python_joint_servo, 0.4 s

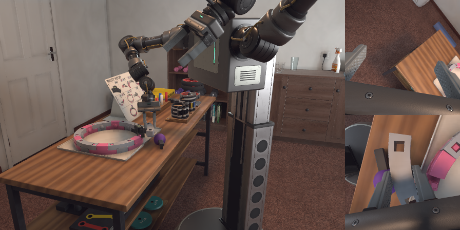R joints 80 50 -124 136 -37 -30 -104, 319 -207 109, 7 38 -92, 98 -19 0, 33. L joints 18 136 -7 144 -25 -1 -22, 420 376 522, 73 -17 -66, -3 -98 21, 110. Torso joints 781. Base. Camera 698 1063 597, -35 -88 -31, -93 37 0
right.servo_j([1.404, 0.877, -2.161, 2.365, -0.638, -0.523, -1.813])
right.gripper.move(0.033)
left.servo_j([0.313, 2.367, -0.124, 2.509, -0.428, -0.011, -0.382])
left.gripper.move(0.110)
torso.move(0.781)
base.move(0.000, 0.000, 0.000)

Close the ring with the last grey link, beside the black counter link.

right.servo_j([1.304, 1.171, -2.123, 2.426, -0.591, -0.557, -1.933])
right.gripper.move(0.000)
left.servo_j([0.308, 2.365, -0.125, 2.506, -0.429, -0.012, -0.385])
